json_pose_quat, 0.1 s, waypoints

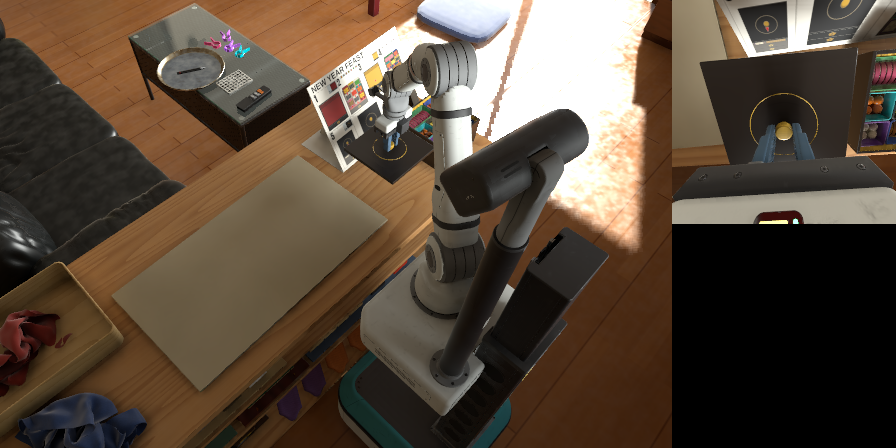R 473 -261 166, 0 0 -100, 2 -100 0, 23. Base. Camera -212 643 1308, 42 -41 -81, -70 -71 0
{"arm": {"position": [0.473, -0.261, 0.166], "rotation": [0.001, -1.000, -0.011, 0.000], "gripper": 0.023}, "base": [0.000, 0.000, 0.000]}

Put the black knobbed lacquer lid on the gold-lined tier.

{"arm": {"position": [0.476, -0.320, 0.166], "rotation": [-0.002, -1.000, -0.019, -0.005], "gripper": 0.000}, "base": [0.001, 0.000, 0.000]}
